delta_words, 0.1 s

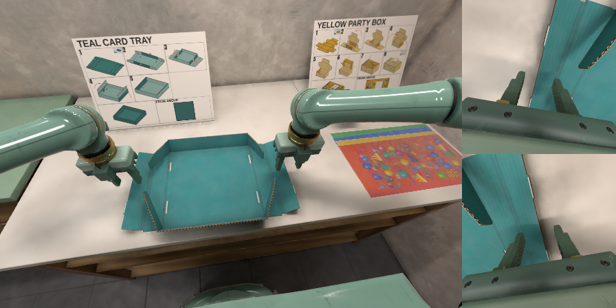R 170 458 305, 0 100 -1, 99 0 12, 51. L -290 459 254, 2 100 0, 99 -2 12, 48. Base. Head -8 53. Camera 1292, 0 80 60, 100 0 0

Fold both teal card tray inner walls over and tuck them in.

R right 21 down 6 away 2 tipright 1 close 40 L left 21 down 5 near 2 tipleft 1 close 40 E500500
